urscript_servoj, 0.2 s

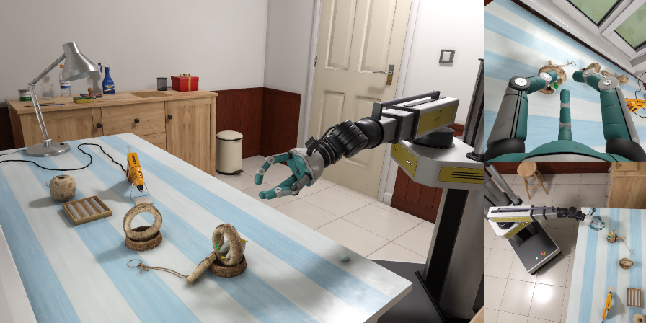R joints -49 73 73 -35 -27 124, 622 569 175, 78 50 -38, 56 -82 6, 29, tips 0 -23 147, 20 11 147, -20 11 146. Torso joints 539. Camera 615 1309 498, 8 -94 -33, -99 -10 4
servoj([-0.8624, 0.073, 0.073, -0.6089, -0.4790, 2.1698])
rq_move(202)
set_thumb([0.000, -0.023, 0.147])
set_index([0.020, 0.011, 0.147])
set_middle([-0.020, 0.011, 0.146])
set_torso([0.539])

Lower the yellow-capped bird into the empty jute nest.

servoj([-0.8632, 0.073, 0.073, -0.6163, -0.4764, 2.1758])
set_middle([-0.020, 0.011, 0.147])
set_torso([0.535])
